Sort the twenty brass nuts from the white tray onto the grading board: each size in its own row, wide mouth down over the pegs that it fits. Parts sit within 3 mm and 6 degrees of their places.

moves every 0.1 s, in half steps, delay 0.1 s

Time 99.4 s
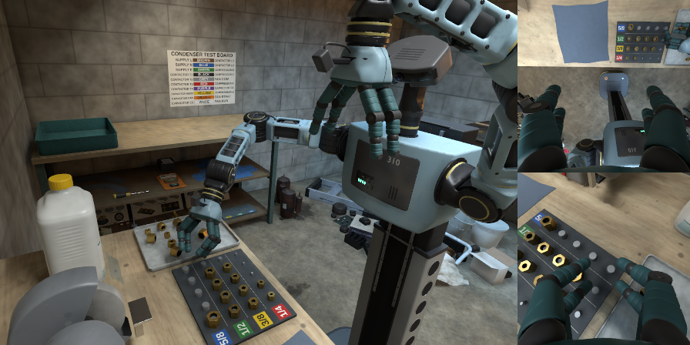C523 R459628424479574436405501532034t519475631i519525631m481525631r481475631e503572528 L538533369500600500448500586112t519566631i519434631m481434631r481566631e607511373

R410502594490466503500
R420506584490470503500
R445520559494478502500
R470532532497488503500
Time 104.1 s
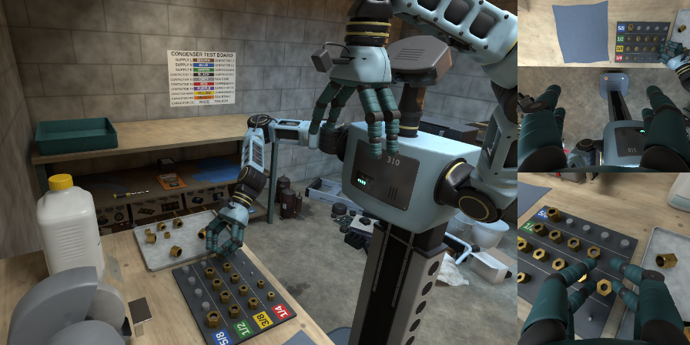C523 R478632426462570439416500554017t519483631i519516631m481518631r481483631e506575533 L538533369500600500448500586112t519566631i519434631m481434631r481566631e607511373

Rr500505499
Rm500494498
hold
R504500499r500506498
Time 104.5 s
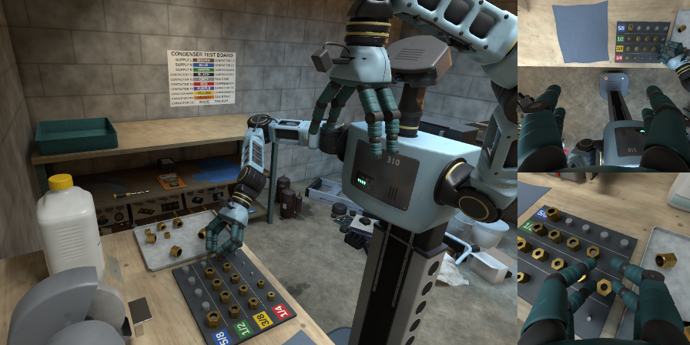C523 R478633426462570439416500554017t519483631i519516631m481518631r481483631e506575533 L538533369500600500448500586112t519566631i519434631m481434631r481566631e607511373

R503502497m500494498
R503506497500502500500
R502508499
R502510499
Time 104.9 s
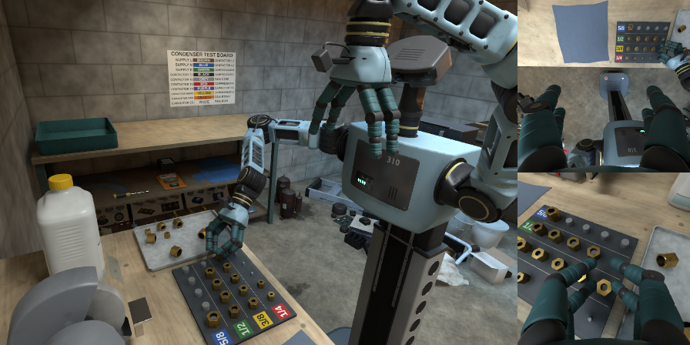C523 R478633426461570439416500554017t519483631i519516631m481517631r481483631e506575533 L538533369500600500449500586112t519566631i519434631m481434631r481566631e607511373

R502512499r500507498
R502512499m500493498
R503512501
hold
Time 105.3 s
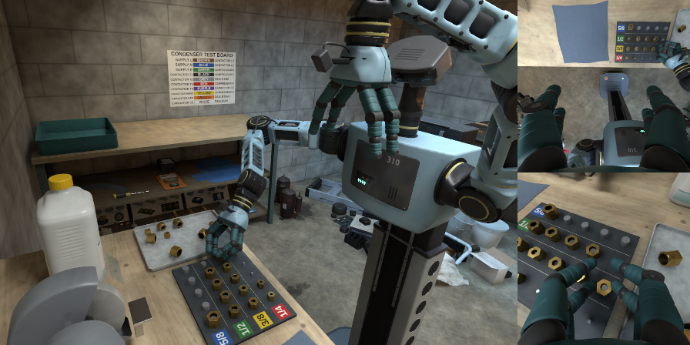C523 R478636426461570440416500555017t519483631i519516631m481517631r481483631e506576532 L538533369500600500449500586112t519566631i519434631m481434631r481566631e607511373

hold
hold
Rt500493500i500507500m500500499r500500498
R502494499m500502499r500499498
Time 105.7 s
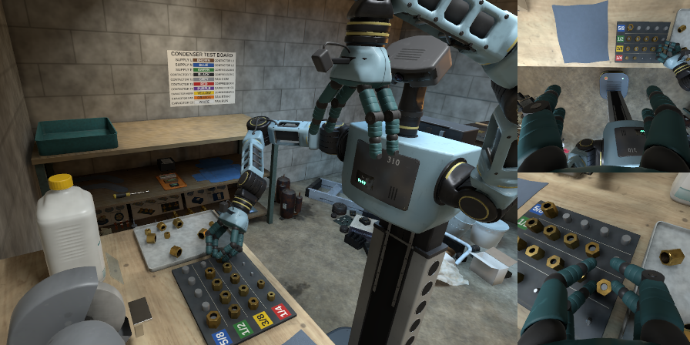C523 R478636426461570440416500555018t519482631i519517631m481517631r481483631e506577532 L538533369500600500449500586112t519566631i519434631m481434631r481566631e607511373

R500474500m500503499r500498498
R491454505500498500500m500503499r500497499
R459450522502496499500i500502500m500503500r500496500
R423462541504494499500i500501500m500504501r500496501e509470522
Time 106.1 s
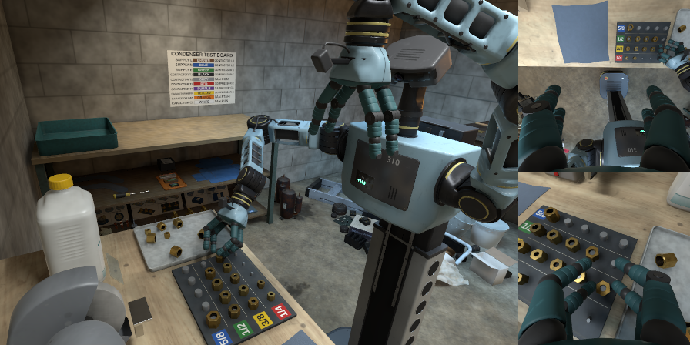C523 R476631427462570440416500554030t519476631i519523631m481520630r481480630e506574534 L538533369500600500449500586112t519566631i519434631m481434631r481566631e607511373

R394478555505492496500
R379490561505492496500r500498501
R377496562503492497500
R377498562504492499500
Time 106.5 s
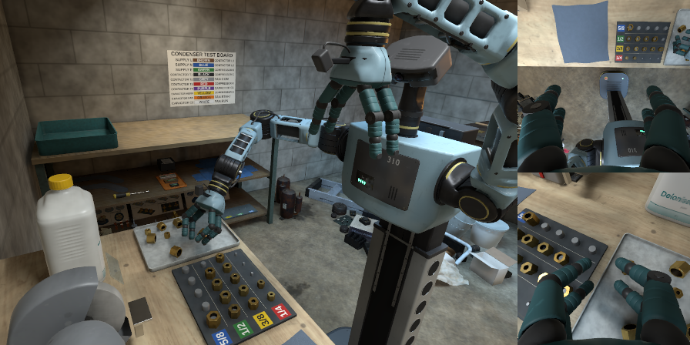C523 R456628437466573440413501550031t519476631i519523631m481523631r481477631e508571537 L538533370500600500449500586112t519566631i519434631m481434631r481566631e607511373

R379498561506492498500
R379498561506492498500
R379498561506490498500
R381500561506492500500
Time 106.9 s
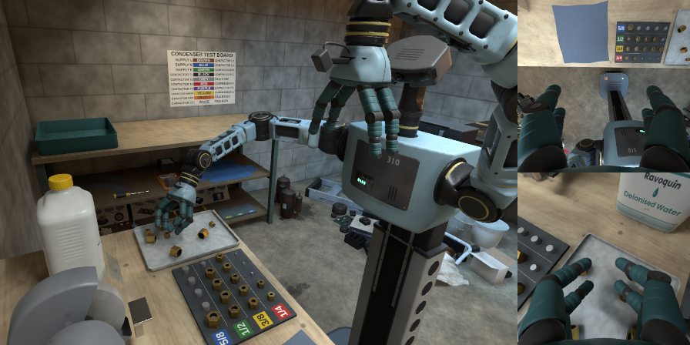C523 R434628448471575440411501545031t519476631i519523631m481523631r481477631e505573532 L538533370500600500449500586112t519566631i519434631m481434631r481566631e607511373

R397510552506492500500
R418522541504494501500
R449530525
R477530514
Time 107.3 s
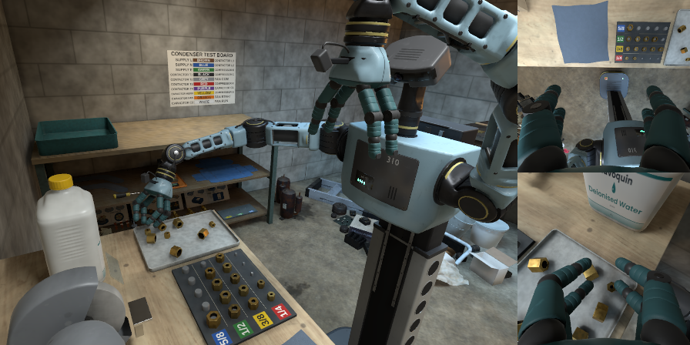C523 R419631455474576441409501541031t519476631i519523631m481523631r481477631e502576523 L538533370500600500449500586112t519566631i519434631m481434631r481566631e607511373

R495520504
hold
hold
hold
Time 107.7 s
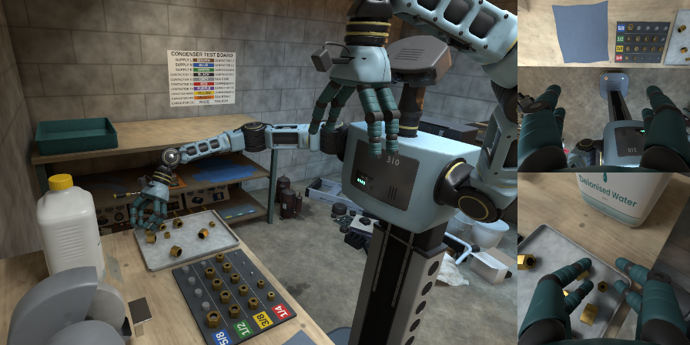C523 R417634456474577441409500541031t519476631i519523631m481523631r481477631e501578519 L538533370500600500449500586112t519566631i519434631m481434631r481566631e607511373

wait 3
R504496499
hold
R506496498
hold
hold
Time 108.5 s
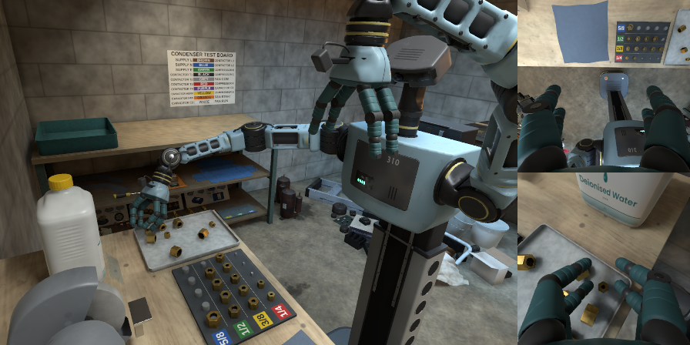C523 R417634456474577441409500541031t519476631i519523631m481523631r481477631e501578520 L538533370500600500449500586112t519566631i519434631m481434631r481566631e607511373

hold
R504514499500498500500t500506500i500495500m500495500r500505501
R506528498r500509501
R506528498i500495500m500495500r500504500
R504514501500498500500t500506500i500495500m500495500r500506500
